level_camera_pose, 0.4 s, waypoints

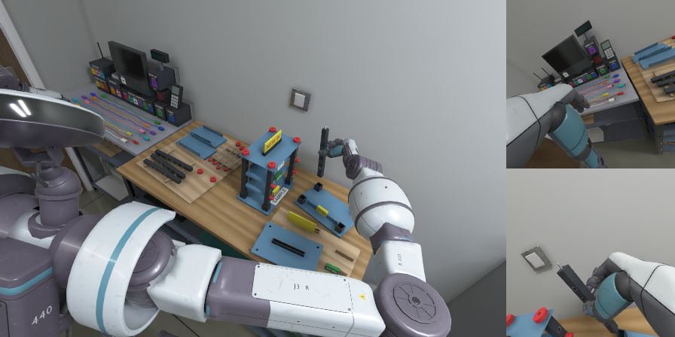R 322 647 837, -56 56 61, 72 -5 70, 14, tips 21 39 153, 33 74 154, 9 73 154. L -776 647 963, 0 100 -1, -26 -1 -97, 119, tips 21 14 152, 30 -130 154, 6 -130 154. Base. Camera 890, 3 67 74, 100 -5 0
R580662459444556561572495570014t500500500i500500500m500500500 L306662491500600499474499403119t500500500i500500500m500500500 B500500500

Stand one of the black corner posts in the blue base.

R587674459441547566573496568000t500513497i499495498m499492496
